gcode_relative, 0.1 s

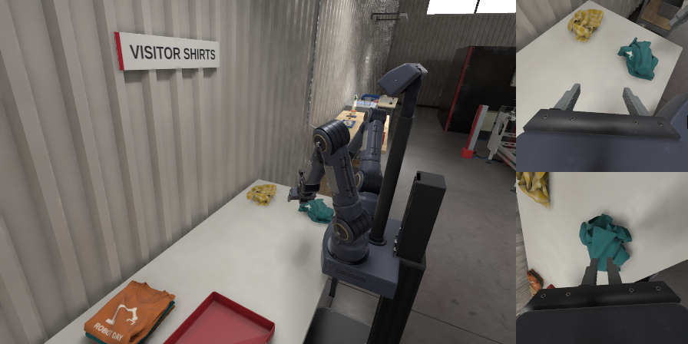R 287 -449 175, 30 39 -87, -64 -59 -49, 17. L 344 -31 247, 38 -60 -70, -85 -53 0, 80. Base. Camera -26 1124 889, 42 -82 -39, -88 -47 4

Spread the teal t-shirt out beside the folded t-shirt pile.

T1 G91 G1 X-1.6 Y-1.6 Z-3.2 A-1.2 B0.9 C-3.5 S17.0
